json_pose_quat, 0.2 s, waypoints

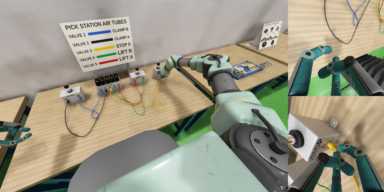R 680 -443 51, 48 0 -88, -88 0 -48, 19, tips 0 28 100, 8 8 146, -10 8 146. L 442 393 177, 21 -46 -86, 36 -78 50, 28, tips 0 -28 102, 17 -9 146, -16 -9 146. Base. Head -23 50. Camera 91 -30 611, 59 -25 -77, -39 -92 0
{"right": {"position": [0.680, -0.443, 0.051], "rotation": [0.178, -0.684, 0.686, -0.174], "gripper": 0.019, "thumb": [0.000, 0.028, 0.100], "index": [0.008, 0.008, 0.146], "middle": [-0.010, 0.008, 0.146]}, "left": {"position": [0.442, 0.393, 0.177], "rotation": [0.255, 0.943, 0.207, 0.057], "gripper": 0.028, "thumb": [0.000, -0.028, 0.102], "index": [0.017, -0.009, 0.146], "middle": [-0.016, -0.009, 0.146]}, "base": [0.000, 0.000, 0.000], "head": [-0.400, 0.873]}

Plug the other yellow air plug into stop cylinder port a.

{"right": {"position": [0.691, -0.440, 0.054], "rotation": [0.160, -0.691, 0.674, -0.207], "gripper": 0.004, "index": [-0.004, -0.001, 0.138], "middle": [0.001, -0.009, 0.137]}, "left": {"position": [0.444, 0.394, 0.176], "rotation": [0.255, 0.943, 0.207, 0.056], "thumb": [0.000, -0.028, 0.103], "middle": [-0.017, -0.010, 0.146]}}
